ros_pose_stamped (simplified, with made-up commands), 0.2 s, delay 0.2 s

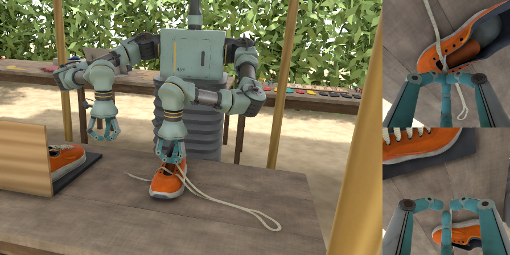R 443 -256 122, 0 0 -100, -64 77 0, 14, tips 0 -15 133, 13 8 133, -13 7 133. L 518 4 95, -1 1 -100, -99 14 1, 0, tips 0 7 135, 6 -4 135, -6 -4 135. Base. Camera 1448 172 535, -94 -11 -32, -13 99 5
right_pose: {position: {x: 0.4426, y: -0.2562, z: 0.1223}, orientation: {x: -0.341, y: 0.940, z: 0.001, w: 0.000}}
right_gripper: {position: 0.0140}
right_thumb: {thumb_x: 0.0000, thumb_y: -0.0147, thumb_z: 0.1331}
right_index: {index_x: 0.0133, index_y: 0.0078, index_z: 0.1326}
right_middle: {middle_x: -0.0131, middle_y: 0.0074, middle_z: 0.1326}
left_pose: {position: {x: 0.5176, y: 0.0043, z: 0.0951}, orientation: {x: 0.656, y: -0.755, z: -0.006, w: 0.000}}
left_gripper: {position: 0.0000}
left_thumb: {thumb_x: 0.0000, thumb_y: 0.0066, thumb_z: 0.1348}
left_index: {index_x: 0.0061, index_y: -0.0035, index_z: 0.1353}
left_middle: {middle_x: -0.0064, middle_y: -0.0039, middle_z: 0.1347}
base: {forward: 0.0000, left: 0.0000, turn_left: 0.000}

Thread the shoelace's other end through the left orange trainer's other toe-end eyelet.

right_gripper: {position: 0.0143}
right_thumb: {thumb_x: 0.0000, thumb_y: -0.0146, thumb_z: 0.1332}
right_index: {index_x: 0.0135, index_y: 0.0080, index_z: 0.1328}
right_middle: {middle_x: -0.0133, middle_y: 0.0077, middle_z: 0.1328}
left_pose: {position: {x: 0.5258, y: -0.0934, z: 0.0692}, orientation: {x: 0.780, y: -0.626, z: -0.004, w: 0.001}}
left_thumb: {thumb_x: 0.0000, thumb_y: -0.0007, thumb_z: 0.1298}
left_index: {index_x: -0.0036, index_y: 0.0016, index_z: 0.1281}
left_middle: {middle_x: 0.0016, middle_y: 0.0015, middle_z: 0.1284}
